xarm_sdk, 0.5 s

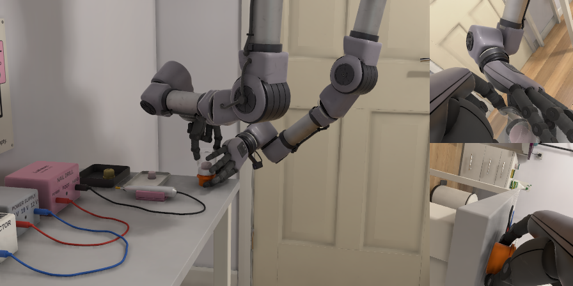R 351 72 16, 55 73 -42, -79 61 4, 68, tips 20 36 125, 24 85 126, 5 153 102, -20 145 97, -43 116 92. L 344 77 84, 0 0 -100, -10 100 0, 28, tips 14 -17 124, 23 -75 125, 5 -45 63, -12 -43 56, -28 -41 51. Base. Camera -679 1114 455, 67 -70 -23, -72 -69 0
right.set_servo_cartesian([350.9, 72.5, 16.4, 174.4, 65.2, -133.1])
right.set_gripper_position(601)
right.move_thumb(19.7, 36.3, 125.2)
right.move_index(24.0, 85.3, 125.8)
right.move_middle(5.0, 153.1, 101.8)
right.move_ring(-20.1, 144.6, 97.4)
right.move_little(-42.9, 116.3, 92.2)
left.set_servo_cartesian([343.7, 77.3, 83.7, -179.9, 0.0, -174.4])
left.set_gripper_position(247)
left.move_thumb(14.1, -16.9, 124.1)
left.move_index(23.0, -74.9, 125.2)
left.move_middle(5.0, -44.8, 62.8)
left.move_ring(-11.8, -42.9, 55.7)
left.move_little(-27.8, -40.6, 51.1)
base.move(0.0, 0.0, 0.0)

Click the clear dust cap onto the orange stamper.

right.set_servo_cartesian([350.7, 72.6, 15.4, 174.8, 65.2, -132.7])
right.set_gripper_position(472)
right.move_thumb(22.3, 55.5, 119.0)
right.move_index(22.4, 66.2, 124.1)
right.move_middle(5.0, 152.5, 102.4)
right.move_ring(-19.8, 144.6, 97.5)
right.move_little(-43.4, 117.0, 91.4)
left.set_servo_cartesian([343.1, 78.2, 72.5, -179.9, -0.1, -174.4])
left.set_gripper_position(110)
left.move_thumb(19.1, -45.0, 117.0)
left.move_index(21.0, -47.9, 117.2)
left.move_middle(5.0, -44.8, 62.7)
left.move_ring(-11.7, -42.9, 55.7)
left.move_little(-27.6, -40.7, 51.2)
